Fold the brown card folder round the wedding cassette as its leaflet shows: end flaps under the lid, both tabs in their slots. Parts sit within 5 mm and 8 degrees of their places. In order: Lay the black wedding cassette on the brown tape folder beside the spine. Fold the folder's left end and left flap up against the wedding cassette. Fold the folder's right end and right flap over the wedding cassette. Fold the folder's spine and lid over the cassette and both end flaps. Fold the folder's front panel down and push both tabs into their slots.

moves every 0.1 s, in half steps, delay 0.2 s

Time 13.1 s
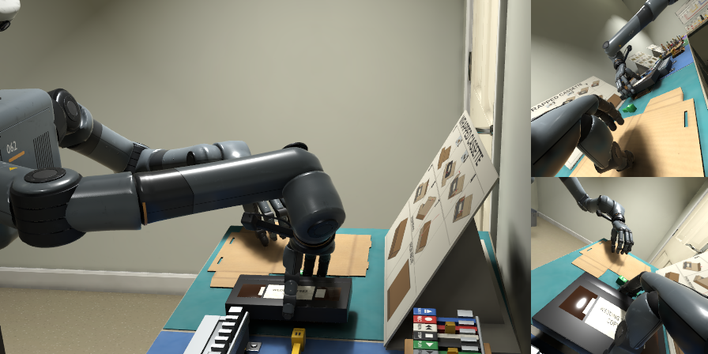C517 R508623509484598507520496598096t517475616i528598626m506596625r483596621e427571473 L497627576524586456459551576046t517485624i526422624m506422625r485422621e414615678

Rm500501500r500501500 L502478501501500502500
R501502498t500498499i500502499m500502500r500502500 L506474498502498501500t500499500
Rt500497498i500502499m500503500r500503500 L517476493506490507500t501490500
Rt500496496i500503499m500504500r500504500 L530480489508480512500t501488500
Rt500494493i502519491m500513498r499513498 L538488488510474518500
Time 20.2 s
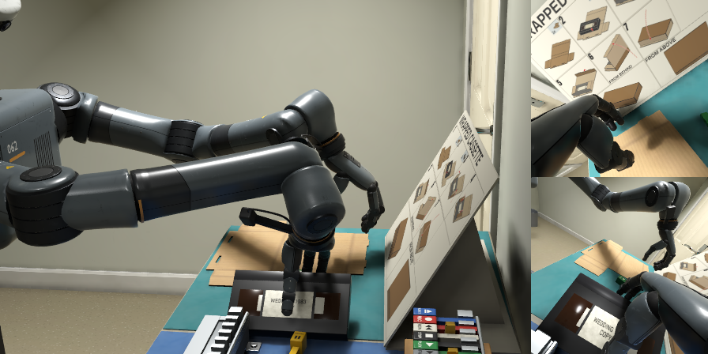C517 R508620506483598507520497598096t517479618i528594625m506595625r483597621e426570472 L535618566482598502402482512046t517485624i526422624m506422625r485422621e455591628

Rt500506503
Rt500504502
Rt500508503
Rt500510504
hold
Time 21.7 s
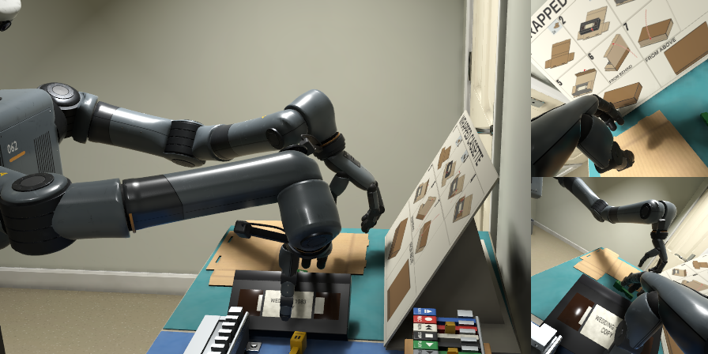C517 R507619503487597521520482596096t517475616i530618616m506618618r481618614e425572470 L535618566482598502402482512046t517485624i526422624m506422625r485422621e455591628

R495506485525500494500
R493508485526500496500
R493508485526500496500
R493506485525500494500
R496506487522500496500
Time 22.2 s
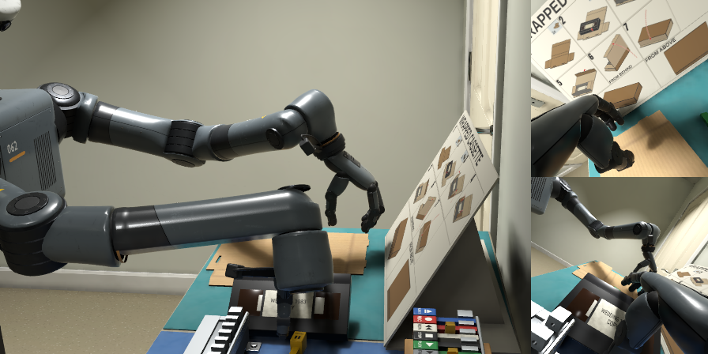C517 R505620500491590544518458589096t517474616i530619616m506620617r481620613e423578468 L535618566482598502402482512046t517485624i526422624m506422625r485422621e455591628

R497504490516500497500
R496504495510500497500
R498500501504500499500
hold
hold
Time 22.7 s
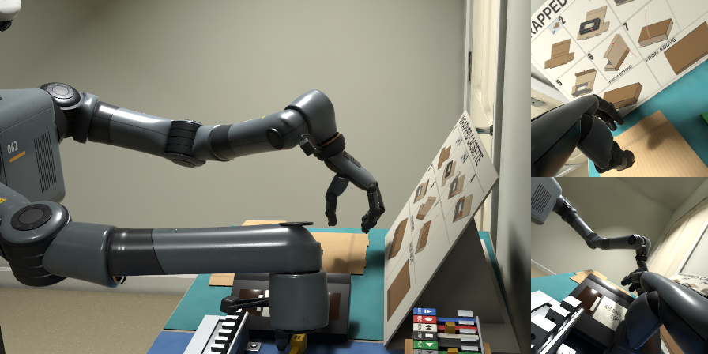C517 R504621498494582557517445582096t517474616i530619616m506620617r481620613e423582470 L535618566482598502402482512046t517485624i526422624m506422625r485422621e455591628

R502502501t500501500i500498501m500499501r500499501
R502504501t500507503i499492505m500493505r501494504
R503506503t500512506i499487508m500488508r501488507
R504506505t500511506i499488507m500487507r501488507
R504506505t500507504i499487505m500487504r501488504
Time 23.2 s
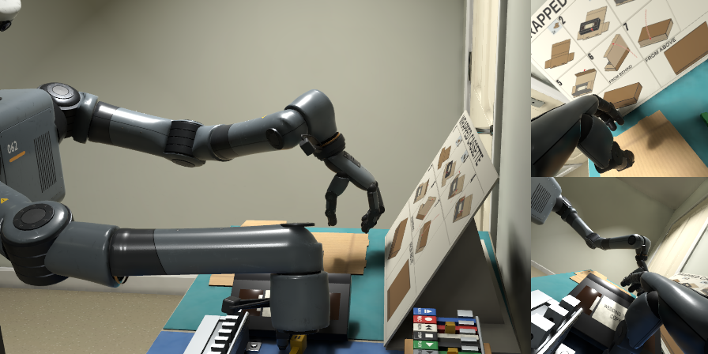C517 R505622498494582557517445582096t517478617i530615618m506617620r481617615e424583470 L535618566482598502402482512046t517485624i526422624m506422625r485422621e455591628

R503506503t500504501i500497501m500499500r500499500
R501510502t500506502i500501500r500503499
Ri500502499m500499500r500498501
Rt500507502i500495501m500495501r500501500
Rt500515503i499487504m500490502r500498501
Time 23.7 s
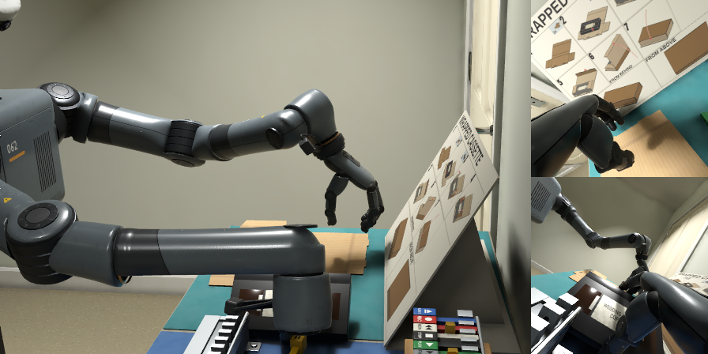C517 R506623500494582557517444582096t517489622i529609622m506609624r482609620e425583472 L535618566482598502402482512046t517485624i526422624m506422625r485422621e455591628

R500504500t500525504i499482505m500488502r500497501
Rt500526504i499484504m500490501
Ri499485504r500497501
Ri499486504r500495501
Ri499486504
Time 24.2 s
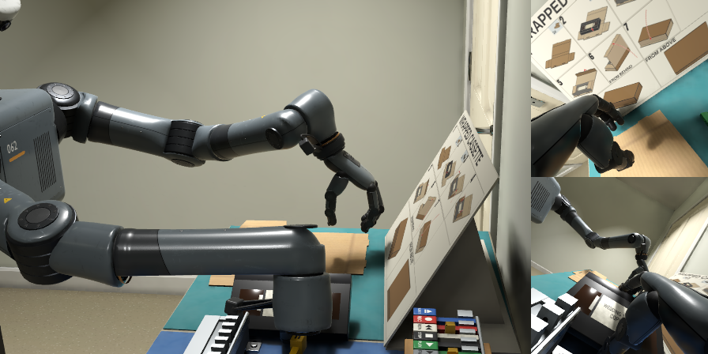C517 R506622500494582557517444581096t517490623i529606623m506606625r482607621e425583472 L535618566482598502402482512046t517485624i526422624m506422625r485422621e455591628

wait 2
R499504498
R500500500496500501500
R501490504490500503500e497482490
R500478508485500505500
R500464521475506507500
R496460537467512510500
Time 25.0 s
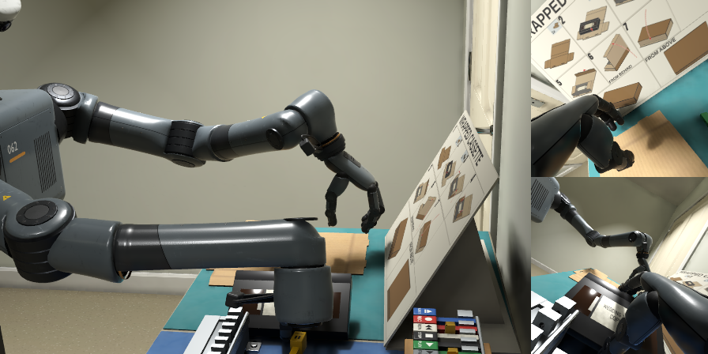C517 R506621500493584553518448584096t516489623i529605624m506605625r482606621e424582471 L535619566482598502402482512046t517485624i526422624m506422625r485422621e455591628

R490462551464520513500t502527504i499487503r500496501
R487468562463528515500
R485478569467534516500
R483484574472538512500
R477492578478544511500t503528505i500489503m500493501r500496501e479450485
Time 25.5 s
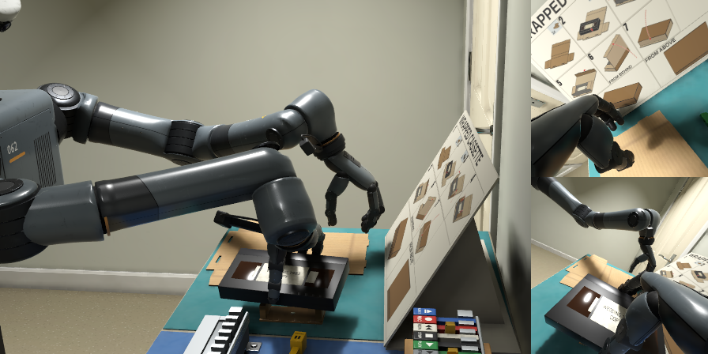C517 R504613511489596527538479590096t516489622i529604624m506605625r482605621e417571462 L535618566482598502402482512046t517485624i526422624m506422625r485422621e455591628

R474498581481548508500e483452491
R475502583485550507500e489456497
R475504583489550505500e499464504
R475508585493550504500e510472512
R476510587496552501500
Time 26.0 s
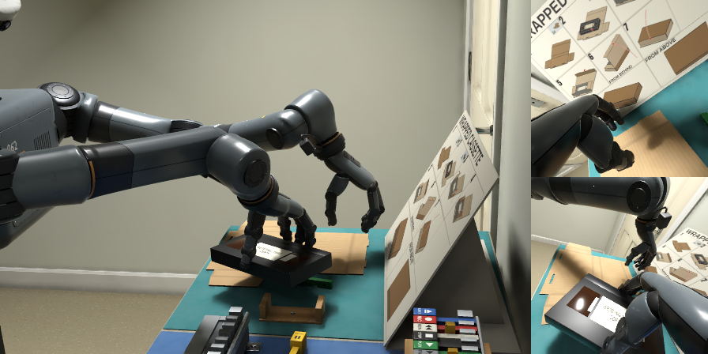C517 R498613532488598514574499568096t517488622i529604624m506604625r482605621e412559459 L535618566482598502402482512046t517485624i526422624m506422625r485422621e455591628

R478512588498552501500
R480512587500554500500
R482514585501552498500
R483514582501550498500
R486516577502544499500e556518560
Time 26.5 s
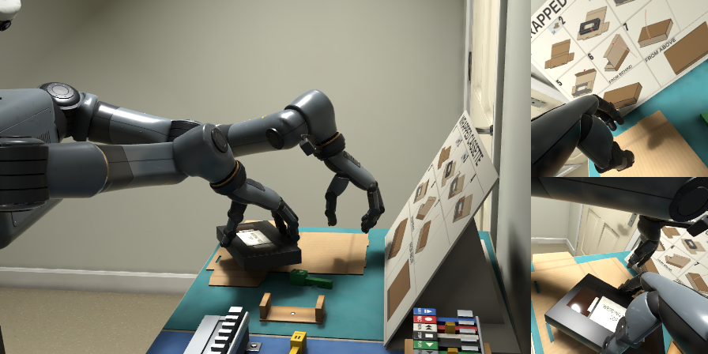C517 R492617555493599516596502526096t517488622i529604624m506604625r482605621e419556465 L535618566482598502402482512046t517485624i526422624m506422625r485422621e455591628

R488520572500540500500
R490522564499534498500
R492522557499528498500
R493518540500520500500
R495510525500512500500t502529504i500490502m500494500r499497501
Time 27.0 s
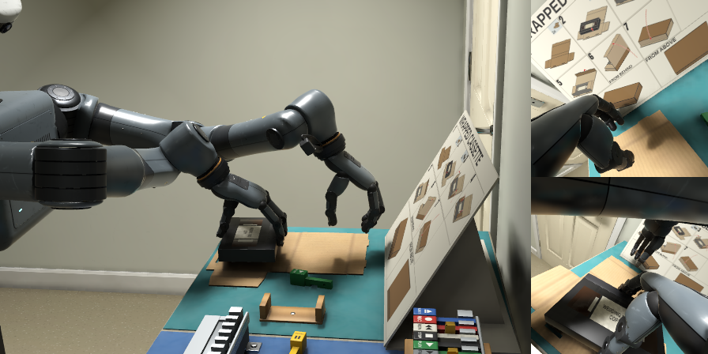C517 R489622573500599517600501492096t517488622i529604624m506604625r482605621e433562481 L535618566482598502402482512046t517485624i526422624m506422625r485422621e455592628

R497504511i500490502r499497501
Ri500490502r499496501
Ri500489503r499496501
Ri500489503r499496501
R500498500502502499500i500489503r499496501 L500500500
R501500496505502496500i500489503r499496501 L502508499
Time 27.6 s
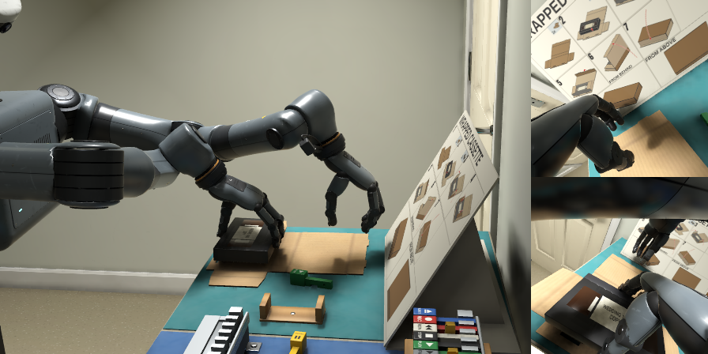C517 R488625579502599517598501482096t517489622i529605624m506605625r482605621e437565488 L535618566482598502402482512046t517485624i526422624m506422625r485422621e455592628

R500502494507502494500i500489503r499496501 L506520500
R498506494i500489503r499496501 L511536501500498500500
R498508499501500498500i500490503r499496501 L513546500
R498510501i500490503r499496501 L511544501
R499510502i500489503r499496501 L506534500
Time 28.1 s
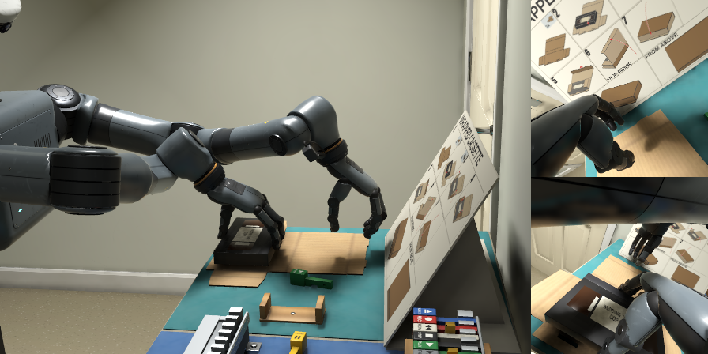C517 R489625578505598520598499480096t517489622i529605624m506605625r482605621e436566486 L537623566482598502402482511046t517485624i526422624m506422625r485422621e455593627

R498510501i500488503m500493501r499496501 L502526499
R498510501i500488503r499496501 L500520500
R500514500i500488503m500492501r499496501 L500514500
R500518500i500488503r499496501e503502503 L500514500
Ri500488503r499496501 Li500500501
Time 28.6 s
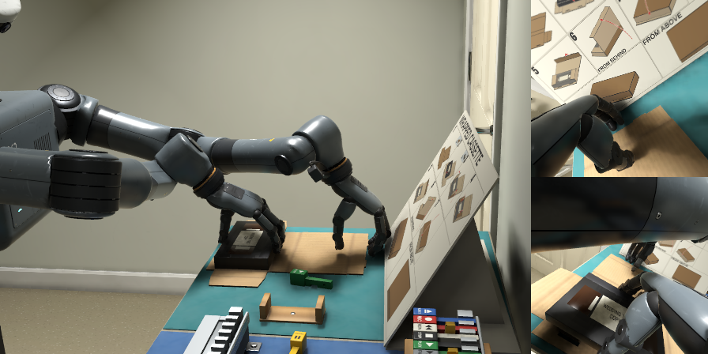C517 R488627578507598520598497480096t518490623i529606623m506605625r482605621e436568486 L538631566483598501402483511045t517485624i526422624m506422624r485422621e454595626

R500518500i500488503r499496501 L500514500501500502500
Ri500488503r499496501
Rt501528504i500488503r499496501 Li500499501
R500520500i500488503r499496501
R500526500i501488503r499496501 L498510501i500498500
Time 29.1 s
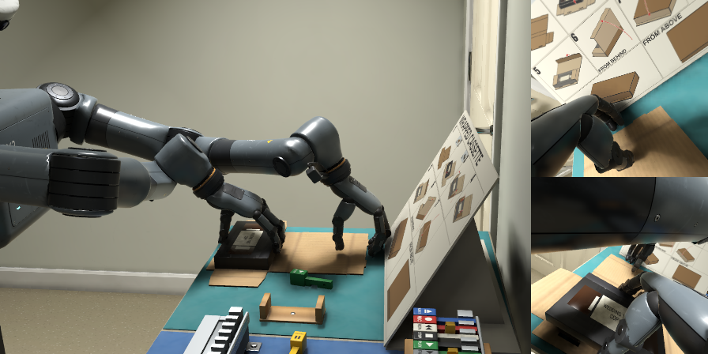C517 R489628578507598520598497480096t518489623i529606623m506605625r482605621e436567486 L538631566485599501402485511045t517485624i526423625m506422625r485422621e453595626

R500534500i501488503r499496501 L496506501i500498500
Rt500527504i499487503r500495501 L492506502501500504500
R498534501 L491506505
L491506505
L491508505
L495508504i500501500m500503500
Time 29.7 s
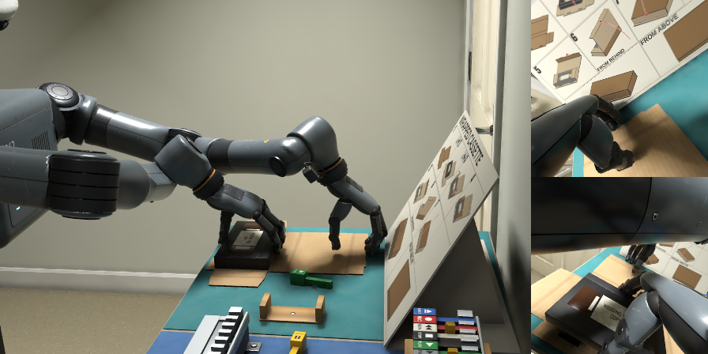C517 R489628578507597521598497480096t517489622i529605624m506605625r482605621e436568486 L536631566484599502402484511047t517485624i526421625m506421625r485422621e453596627

Lm500505500
Lm500507500
Li500502500m500508500
Lm500509499
L495510506m500510499
L491508505
L491502505501498502500m500512498
